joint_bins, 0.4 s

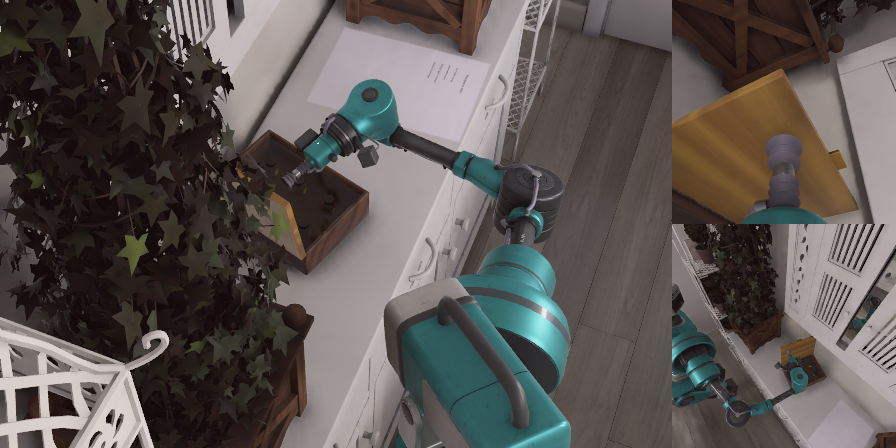R joints 8 70 17 78 -31 74 -169, 414 -422 217, 52 82 -22, 29 8 95, 40. Torso joints 408. Camera 29 571 1539, 18 -57 -80, -96 -29 -1

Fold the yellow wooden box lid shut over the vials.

158 116 108 129 117 127 140 0 128
